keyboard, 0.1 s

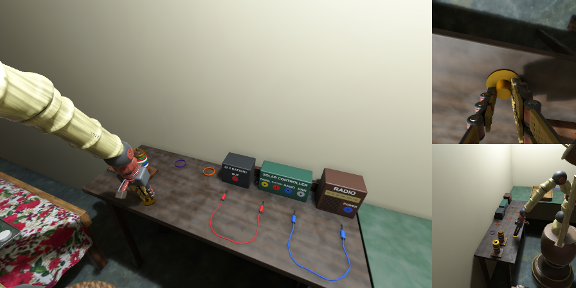R -288 598 567, 5 95 30, -99 0 16, 23. Camera 630, -1 53 85, 100 1 0

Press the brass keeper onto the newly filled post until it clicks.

> x8
